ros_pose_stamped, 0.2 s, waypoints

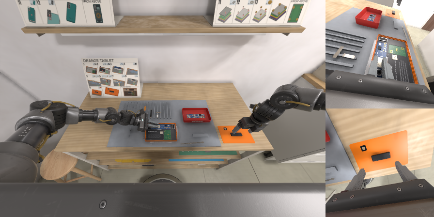R 414 -472 80, 0 0 -100, 1 -100 0, 86. L 483 42 27, 3 -87 -49, -100 -2 -2, 13. Base. Head 0 52. Camera 125 0 668, 62 0 -79, 0 -100 0
right_pose: {position: {x: 0.4143, y: -0.4715, z: 0.0798}, orientation: {x: 1.000, y: 0.004, z: -0.001, w: 0.002}}
right_gripper: {position: 0.0856}
left_pose: {position: {x: 0.4826, y: 0.0424, z: 0.0266}, orientation: {x: 0.614, y: -0.607, z: 0.366, w: 0.347}}
left_gripper: {position: 0.0126}
base: {forward: 0.0000, left: 0.0000, turn_left: 0.000}
head: {pan: 0.000, tilt: 0.908}

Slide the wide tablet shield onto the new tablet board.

right_pose: {position: {x: 0.4145, y: -0.4716, z: 0.0796}, orientation: {x: 1.000, y: 0.004, z: -0.001, w: 0.001}}
left_pose: {position: {x: 0.4818, y: 0.0443, z: 0.0285}, orientation: {x: 0.614, y: -0.608, z: 0.364, w: 0.347}}
